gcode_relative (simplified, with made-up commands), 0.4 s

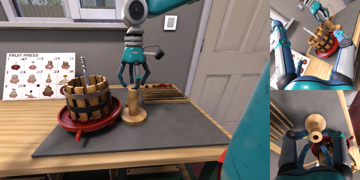R 393 -322 165, 0 0 -100, 52 86 0, 51, tips 0 -32 123, 32 0 123, 0 32 123, -32 0 123. L 457 12 216, 13 -98 -13, -99 -12 -8, 120, tips 0 67 123, 93 0 112, 0 -66 123, -93 0 112. Base. Head -46 24. Camera 141 -66 298, 63 -66 -41, -72 -70 0

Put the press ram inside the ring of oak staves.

T1 G91 G1 X-0.8 Y1.7 Z-24.2
T2 G91 G1 X0.0 Y0.0 Z0.0 A0.0 B0.0 C0.0 S119.8
